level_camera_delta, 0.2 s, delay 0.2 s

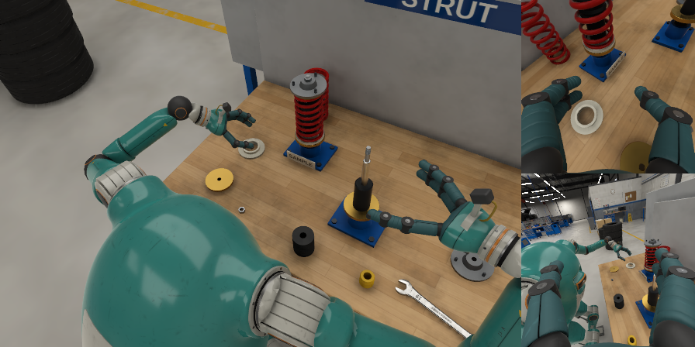R 176 589 420, -69 7 72, 72 12 68, 126, tips 0 -75 146, 12 74 147, -12 74 147. L -144 920 927, 79 61 7, -1 12 -99, 77, tips 0 48 146, 12 -46 147, -12 -46 147. Base. Camera 1076, -9 77 63, 99 12 0

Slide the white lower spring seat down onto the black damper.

R500500500 L444553552500495500501t500500500i500499500m500500500
